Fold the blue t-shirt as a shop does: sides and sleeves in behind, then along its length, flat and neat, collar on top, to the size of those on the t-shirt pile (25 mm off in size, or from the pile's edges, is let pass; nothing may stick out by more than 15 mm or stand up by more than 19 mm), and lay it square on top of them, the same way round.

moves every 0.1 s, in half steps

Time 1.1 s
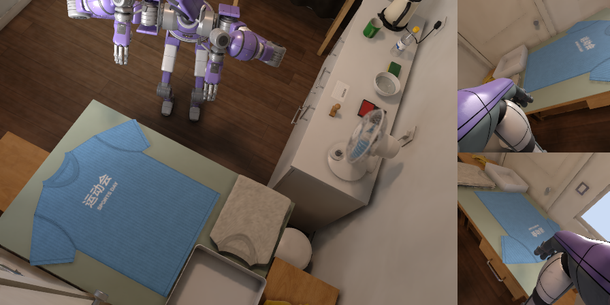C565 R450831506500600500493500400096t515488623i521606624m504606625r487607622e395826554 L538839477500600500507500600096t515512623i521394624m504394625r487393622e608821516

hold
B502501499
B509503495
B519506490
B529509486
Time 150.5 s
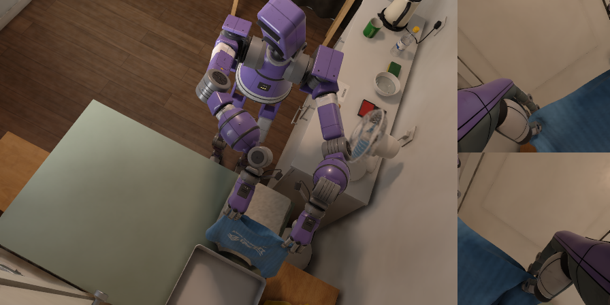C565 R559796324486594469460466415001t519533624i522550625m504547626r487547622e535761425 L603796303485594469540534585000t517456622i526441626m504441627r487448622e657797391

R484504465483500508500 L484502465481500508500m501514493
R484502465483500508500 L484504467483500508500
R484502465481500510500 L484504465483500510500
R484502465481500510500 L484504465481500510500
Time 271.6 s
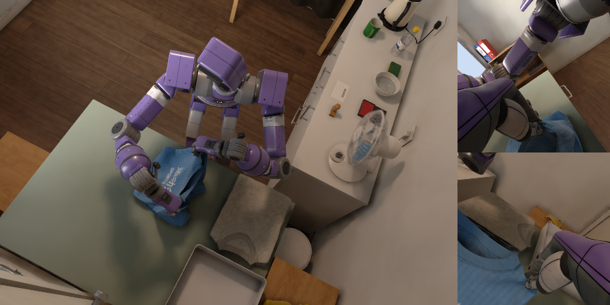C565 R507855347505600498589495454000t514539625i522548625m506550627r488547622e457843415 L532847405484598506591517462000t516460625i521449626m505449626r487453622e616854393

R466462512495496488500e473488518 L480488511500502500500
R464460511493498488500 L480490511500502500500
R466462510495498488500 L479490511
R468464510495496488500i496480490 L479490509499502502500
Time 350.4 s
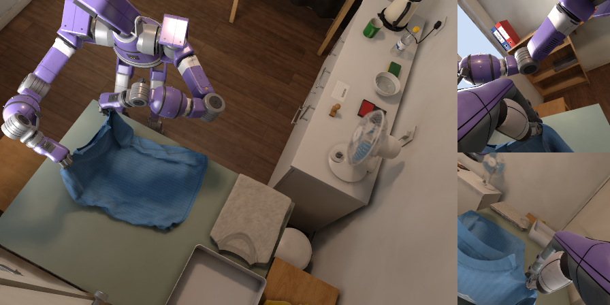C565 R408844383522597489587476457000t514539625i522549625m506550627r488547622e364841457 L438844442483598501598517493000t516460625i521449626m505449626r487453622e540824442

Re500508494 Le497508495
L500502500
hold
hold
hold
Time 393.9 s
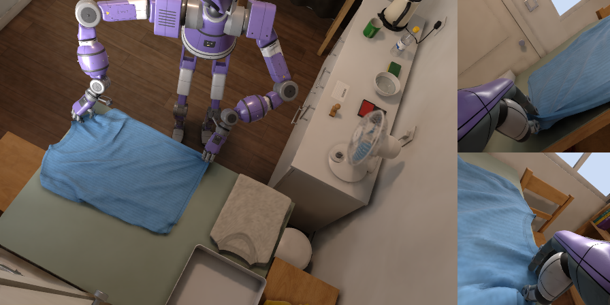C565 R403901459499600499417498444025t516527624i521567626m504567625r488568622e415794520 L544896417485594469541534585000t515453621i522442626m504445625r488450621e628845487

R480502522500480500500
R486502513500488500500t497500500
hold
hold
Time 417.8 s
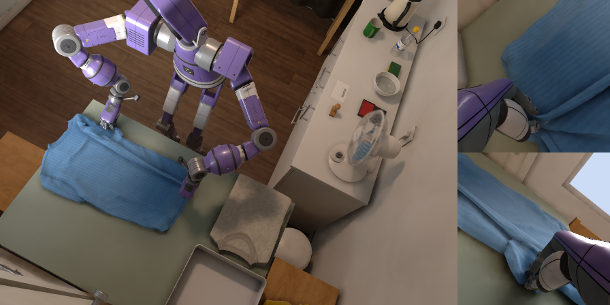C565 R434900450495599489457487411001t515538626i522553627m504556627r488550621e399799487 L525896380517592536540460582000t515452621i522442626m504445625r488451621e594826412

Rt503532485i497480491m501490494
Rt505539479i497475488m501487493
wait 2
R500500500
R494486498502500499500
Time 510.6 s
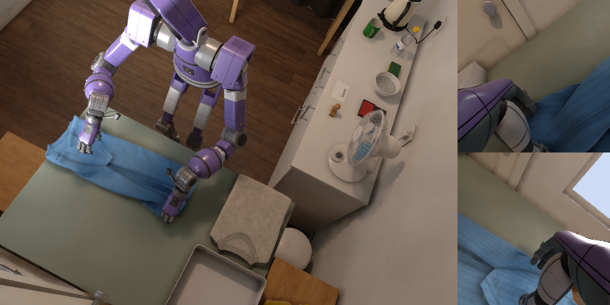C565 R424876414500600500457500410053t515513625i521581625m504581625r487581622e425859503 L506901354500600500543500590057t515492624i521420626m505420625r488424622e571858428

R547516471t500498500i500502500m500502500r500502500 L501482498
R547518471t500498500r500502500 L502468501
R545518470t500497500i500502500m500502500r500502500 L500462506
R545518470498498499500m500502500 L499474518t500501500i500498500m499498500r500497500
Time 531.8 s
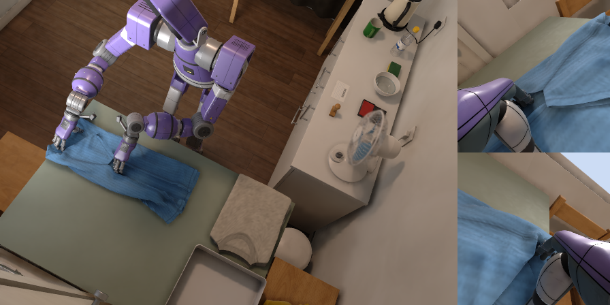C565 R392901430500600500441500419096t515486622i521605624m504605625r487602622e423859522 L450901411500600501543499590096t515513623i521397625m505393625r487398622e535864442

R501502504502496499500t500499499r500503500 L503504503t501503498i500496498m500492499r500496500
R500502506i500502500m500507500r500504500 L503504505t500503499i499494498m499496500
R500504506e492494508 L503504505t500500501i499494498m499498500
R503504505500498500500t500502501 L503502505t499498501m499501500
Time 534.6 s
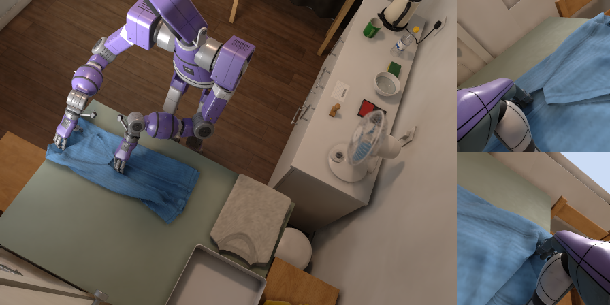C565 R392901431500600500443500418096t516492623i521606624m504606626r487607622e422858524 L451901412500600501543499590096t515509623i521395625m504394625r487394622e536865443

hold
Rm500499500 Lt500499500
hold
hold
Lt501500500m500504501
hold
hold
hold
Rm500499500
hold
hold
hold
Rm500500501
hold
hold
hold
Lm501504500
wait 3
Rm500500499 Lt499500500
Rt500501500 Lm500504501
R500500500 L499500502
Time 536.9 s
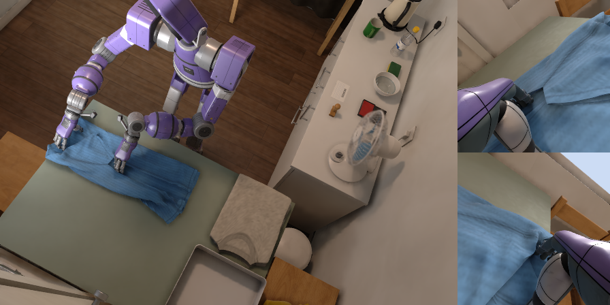C565 R392901431500600500443500418096t516492623i521606624m504606625r487607622e422858525 L451901412501600501543499590096t516508623i521395625m505394625r487394622e536865443

R500490500 L499490502
R498478499t499511503i500492502m500495501r500496500 L499480502t500491503i500504501m500506501r501504500
R495472497503502497500t499511502i500486501m500489500r500490500 L497474497502500499500t500486502i500510501m499509500r501509500
R492476492505506497500t500508501i500485501m500487500r500488500 L496478493t500486500i500511500m499511499r500511500
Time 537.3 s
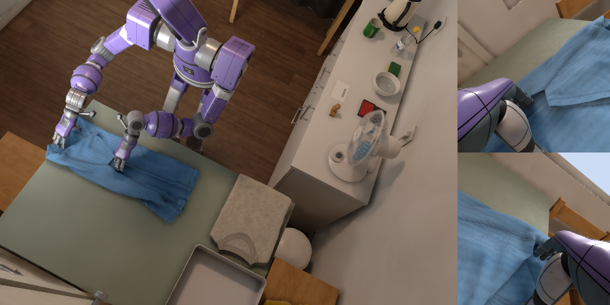C565 R392897431501600501443502418085t515499625i521598626m504601625r487603622e421857524 L451897412501600502543498590086t515502626i521401626m504400626r488398622e535864442

R489488485503512497500t500508500i500490500m500488500r500488500 L493488486502500499500t500493499m500511499r500511500
R494498484501514498500t500501500i500496500m500494501r500489500 L494498484t500497499i500507499m500505500r500511500
R497500489t500502500i500496500m500495501r500495500 Lm500505501r500504500
Rt500502500m500496500r500496500 L499500498t500497500i500501500m500501500r500505500
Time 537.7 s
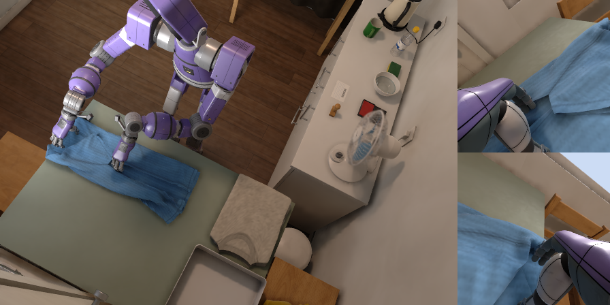C565 R391896429503600502437503422070t515505625i521589626m504591626r487589622e421858519 L450896409502600503543496590069t515494625i521410625m504410625r488410622e533863441

Rt500502500 Lt500484499i500506501m500504500
Rt500500499m500500499 Lt499500500i500502500m500502500
Rt501513500i500492500m500496500 Lt500503500
R500504500499500502500t500501500i501500500m500499500 L500504500499500502500
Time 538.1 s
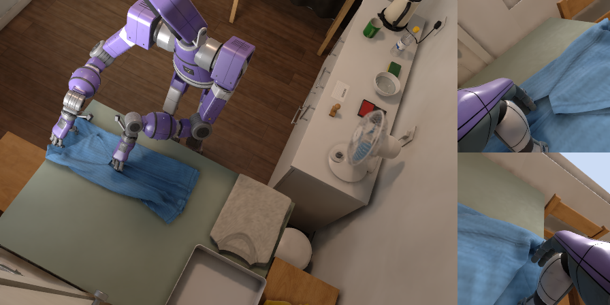C565 R390896428503600502437503423063t515508625i521585626m504587625r487587622e421858519 L450896409502600503543497590060t515489625i521415626m504413625r488413622e533863441

R500512500495500505500i500501500 L498512499495500503500
R501520498492500506500 L498520499493500504500e512504501
R500524500 L500522500
R500522500 L502520499498500501500
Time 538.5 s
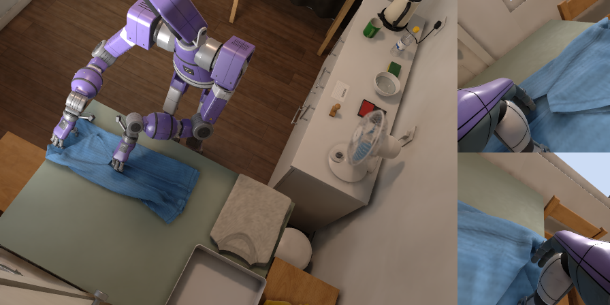C565 R390899428499600498437498422063t515508625i521586626m504586625r487587622e423859521 L450899409500600499543501590063t515492625i521414625m504414626r488413622e535864441

R500516500 L500518500
R500510500 L500512500
R500510500
R500510500t500498500i500503500m500502500r500502500 L502510501t500502500i500498500m500498500r500498500
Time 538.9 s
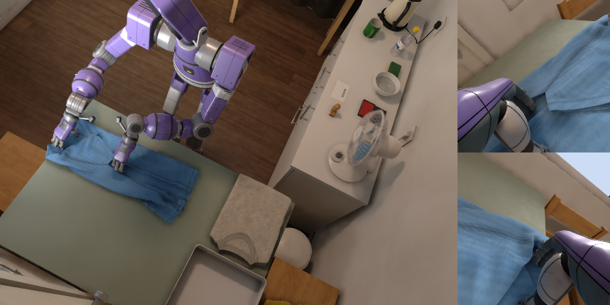C565 R390901428499600498437498423064t515507625i521586626m504586625r487587622e423859520 L449901409499600499543501590064t515493624i521414625m504414626r488413622e535864441

Rt500497500 Lt500503500
Ri500502500m500502500
L502510501t500504500
Rt501495499i500502500m500503500r500502500 Lt500506500i500497500m500497500r500498500
R501510504 L503510503t500507500
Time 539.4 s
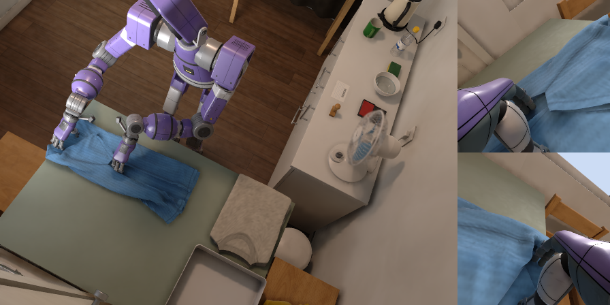C565 R390901428500600499437499423067t515506624i521588626m504588625r487589622e423859520 L449901409499600500543501590066t515493624i521412625m504412625r488411622e535864441

R502510507t501492499i500504500m500504500r500504500 Lt500508500i500497500m500496500r500497500
R504508507500498500500t501491500 L504510507t500510500i500497500m500496500r500497500
R504508507t500490500 L506510508t500511499r500497500
R504508507499496502500t500489500i500503500m500503500r500502500 L506512508t501513499i500497500m500497500r500497500
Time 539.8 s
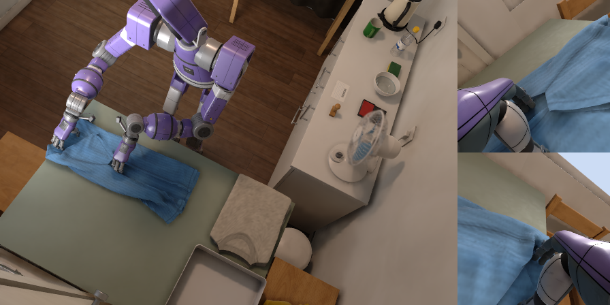C565 R390901428500600499437499422074t515503624i521592626m504592625r487593622e423859521 L450901409499600500543501590073t515496625i521408625m504407625r488407622e535864442

R504508509t500489499m500503500r500503500 L506512508t501515498i500496500m500497500r500496500
R504508509t500488499i500504500m500504500r500504500 L506510510t501515498m500497500
R504510509500498500500t500488498i500504500m500504500r500504500 L506510510t501515497i500496500m500496500r500496500
R504508507500496500500t499489498m500504500r500503500 L504510509t500513497m500496500
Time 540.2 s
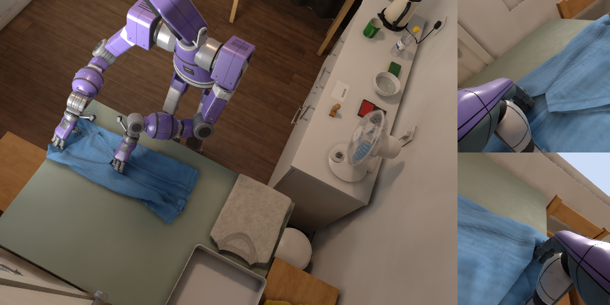C565 R391901429499600499439498421086t516495625i521597626m504596625r487597622e423859523 L450901410499600499543501590087t515506624i521404625m504404625r488403622e536864442

R504508507t499489497i500504500m500505500r500504500 L504508507t500512497i500496500m500495500r500496499
R504508507500498500500 L504508507m500495500
R502506507500498500500t499493497i500503500m500506500r500504500 L504508507t500506498i500496500m500494500r500496500
R502506507500496500500 Li500496500m500495500r500497500
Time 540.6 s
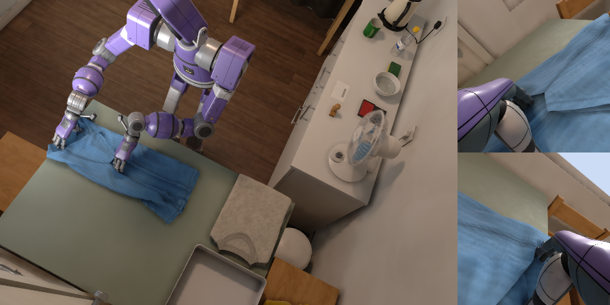C565 R391901430499600499440499420096t515486622i521601626m504600625r487601622e423859524 L451901412499600499543501590096t515516622i521399625m504398625r487399621e537865443

R502506507i500503499m500507500r500504500 L503506505i500496499m500494500r500496500
R502506507500498500500 L503506505t500501499i500497499m500494500
R502504507500498500500t500501500m500506500 L503506505i500496499m501493500r500496500
Ri500504499m500507500r500502500 L503506505i500498500m501493500
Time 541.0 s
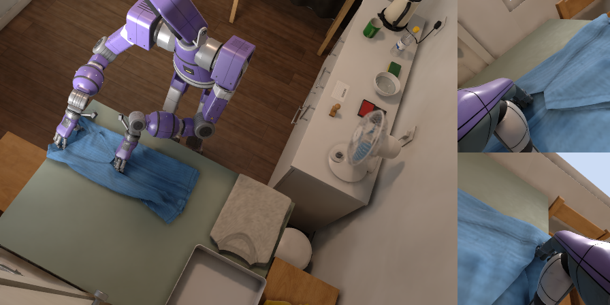C565 R392901432499600498442498419096t515485621i521602626m504605625r487605622e423858526 L451901413499600499543502590096t515516621i521395624m504394625r487395621e537865443

R501506504502496499500t500503501 L503506505t501500500
R500506506t500504502 L503506505t502499500
R500504506500498500500t500506502m501502499 L503506505t502498501m500497499
R501504504500498500500 Lt502498501m500498499
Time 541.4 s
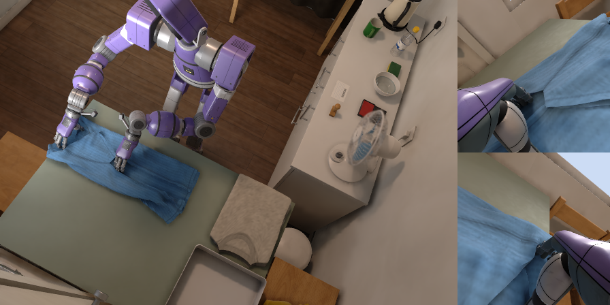C565 R392901432499600498443498418096t517488623i521606624m504610625r487607622e422858527 L452901413499600499543502590096t515515621i521394624m505390625r487393621e538866444

R499506502t498505501m501499499 Lt502498501m499500500
Rm500497500 Lt503498500m499501500
Rt498505501m499496501 Lm499502500
Lt502496501m499503500
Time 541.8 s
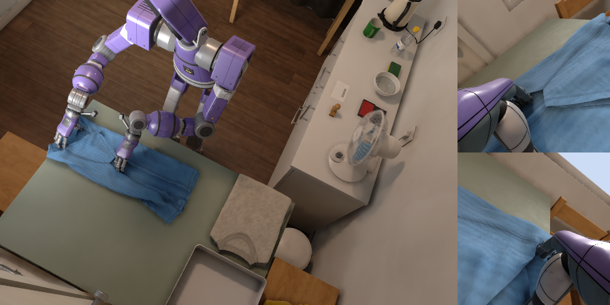C565 R393901432500600499444499417096t517490623i521606624m504608625r487607622e422858527 L452901414499600499543501590096t517514621i521394624m504390625r487393621e538866444

Rt497504500 Lt502495501
Rt497503500 Lt502494502m500504501
Rt497502500m500498500 Lt502493502m500504501
Lt502492502
Rm500497500 Lt502490503m500505501
Rt497503501 Lt502492502
Rm500498501 Lt501494501m500505501
hold
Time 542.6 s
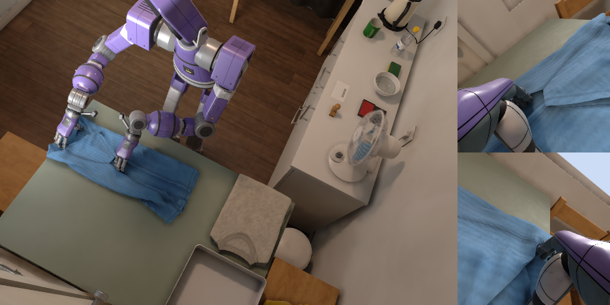C565 R392901432500600499443499418096t516490623i521606624m504606625r487607622e422858527 L452901414499600499543501590096t517511623i521394624m504393625r487393621e538866444

Rt497502500 Lt501496501
Lt500498500
Lt500499500
hold
Lt500497500
Lt500497501
Lm501503501
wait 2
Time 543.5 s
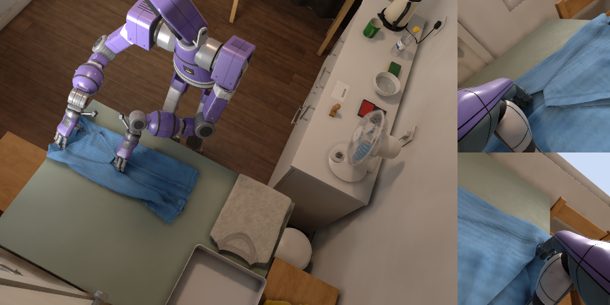C565 R392901432500600498443498418096t516490623i521606624m504606626r487607622e422858527 L452901413499600499543501590096t517510623i521394624m504394625r487393621e537866444

hold
Lt499497500
Rm500499500
hold
hold
Lt499497501
Rm501499500
hold
hold
Lt498497500m500502500
Rm500499500
hold
Rt496503500 Lt498497501
hold
Lt498497501
Rt497502500
hold
Lm501502501
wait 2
Rt498502501 Lt497497500
Rm500499501
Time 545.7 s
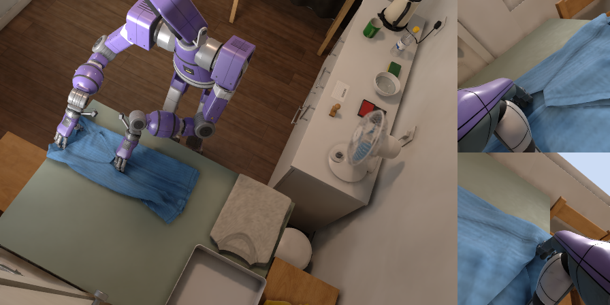C565 R392901432500600499443499418096t515491622i521606624m504606625r487607622e422858527 L452901414499600499543501590096t516510623i521394624m504394625r487393621e537866444

hold
Rt498502500
hold
R499496502 L500498500
R499480502t499505502i500496501r501499500 L500484500t497494502i500503501m501509500r500506500
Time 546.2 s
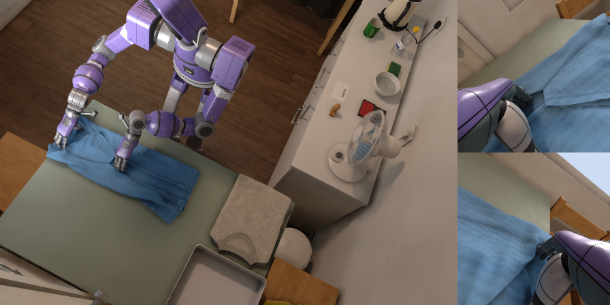C565 R393901433500600499443499418096t515491623i521606624m504606626r487607622e422858527 L452901414499600499543501590096t515509622i521394624m504394626r487393621e537866444

R498460499t500504502i500493501m500495499r501495500 L499468498t498492503i500507502m500510500
R499448498i500493501 L499458498t500495503m500501500r500501500
R499460496500496500500r500496500 L498466493t502499501i500505501m499501500r500503500
R498480491500492500500t501502500r500494500 L497482487t502502500i500501500r500501500
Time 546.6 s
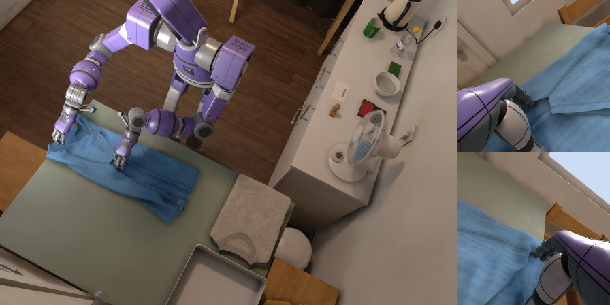C565 R392892432499600499444498417089t514495625i521598625m504601625r488602622e419855526 L452894413499600499543501590087t514503625i521401626m504400626r487397622e536865442

R499496487500488500500t501512501i500494501m500497501r500493500 L495496480t501500499i500503500m500504500r500505500
R500500485500486500500t500502500i500497500m500496501r500498500 L494500476498500499500t500501500i500501500m500499500r500507500
R500500485498482499500t500501500i500497500m500494501r500497500 L494500474t500490501i500507501m500502500e496490483
R498498483498480501500t500499499i500499499m500495500r500497500 L495498472t500499500i500502500m500503500r500502500
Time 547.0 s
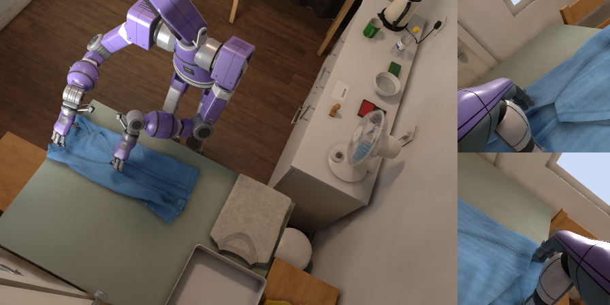C565 R392891429500600498453498412080t515500625i521594626m504597626r488597622e418854525 L450893408500600498543502590084t515502625i521404626m504402626r487405622e535863440

R499498481498480501500i500497500m500496500 L494498467498500501500i500503500r500504500
R499498479498478499500t500499500i500499500m500500499r500496500 L492498469t500501498i500501499m500504499r500505500
R499500481500478500500t500511501i500493501m500496500r500496500 L493498469t500494499i500502500m500504500
R499498481500480500500t500503500i500497500m500497500r500498500 L493498469t500492500i500503500m500505500r500505500
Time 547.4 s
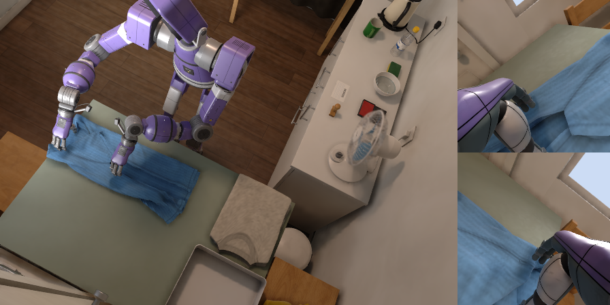C565 R392891425499600497468497405076t515502625i521591626m504594625r488591622e415852522 L449893402499600497543503590076t515498625i521408626m504407625r488410622e534861437

R500498484498482499500i500496499m500495500r500497500 L493498469498500501500t500496500i500504500m500505500r500504500
R500498485498482501500t500499499i500498499m500495500r499496500 L495498472t500496500m500505500r500504500
R499500487498484501500t500499500i500499500m500499500 L495498478i500503500m500505500r500503500
R499498487500486500500t500512500i500494501m500497500r500498500 L495500480t500497500i500504500
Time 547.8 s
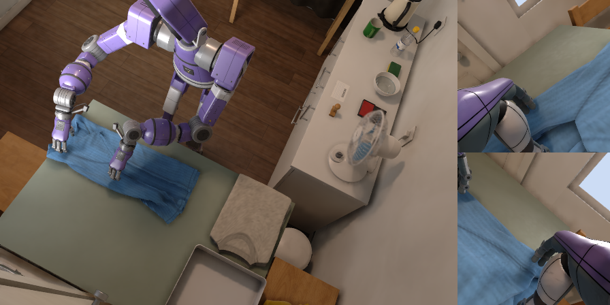C565 R392891422499600496480496402067t515505625i521587625m504588625r487587622e413850519 L448892396499600496543504590065t515492625i521411626m504413625r488414622e533859435

R500500492500492500500t500502500i500499500 L497500487i500504500
Rt500508500i500494500m500497500 Lt500492500i500504500m500502500
Rt500496500i500503500m500499500 Lt500501500i500499500m500501500
Lt500501500i500501500
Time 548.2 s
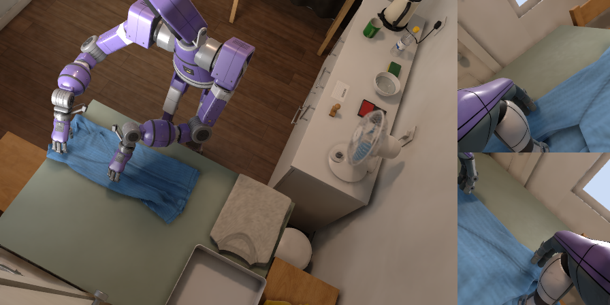C565 R392891421499600496483496401058t515511625i521583626m504586625r488587622e413850518 L448892394498600496543504590057t515488625i521416626m504416625r488415622e532858434

Lt500502500i500501500m500501500r500501500
R504512501500494500500 L497512503
R506528502500486500500 L494526507
R506538502500484500500 L494536507498500501500
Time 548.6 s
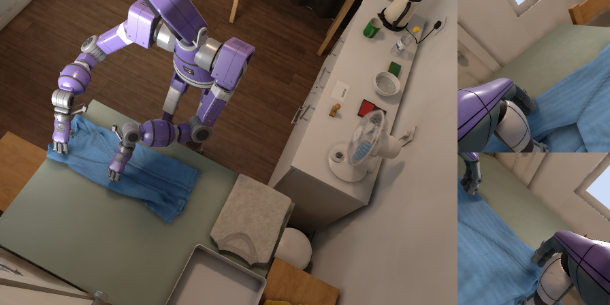C565 R392893421499600496488496401064t515507625i521586626m504586625r488587622e413850518 L447895395499600496543504590058t515490625i521416626m504417625r488416622e532859435

R506538502500484500500 L497534503
R504534501500488500500 L499530502
R502528501500492500500 L500524500
R502520501t500501500m500499500r500497500 L500516500
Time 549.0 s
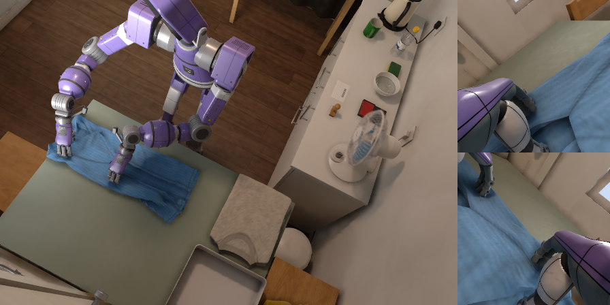C565 R393900421500600496497496400064t515507625i521587626m504586625r488587622e414851518 L446900395498600495543505590059t514490625i521416626m504417625r488416622e532860437

R502512501t500505500i500497500m500498500r500494500 L500512500t501501500i500498500m500498500r500498500
Rt500504500i500498500m500499500r500496500 L500514500t501502500m500497500
Rt500501500i500500499m500501500r500501500 Li500499500r500499500
R499510498t500496500i500505500m500505500r500508500 L501512498t502505500i500497500m500495500r500498500
